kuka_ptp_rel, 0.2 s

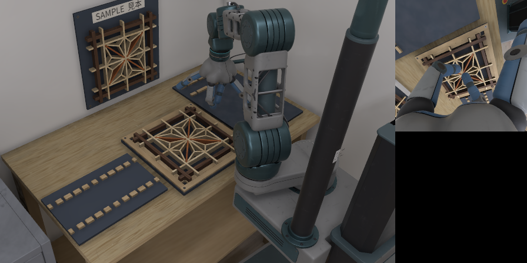R joints -71 92 6 114 0 60 -139, 420 41 956, 0 0 -100, -46 89 0, 9, tips 0 -14 158, 129 0 133, 0 14 158, -126 0 136. Torso joints 560. Base. Camera -408 785 1759, 59 -49 -64, -60 -80 5

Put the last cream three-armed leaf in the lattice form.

PTP_REL {A1 6.31, A2 -2.54, A3 3.65, A4 -6.47, A5 0.06, A6 2.72, A7 -3.15}
GRIP(8.6)
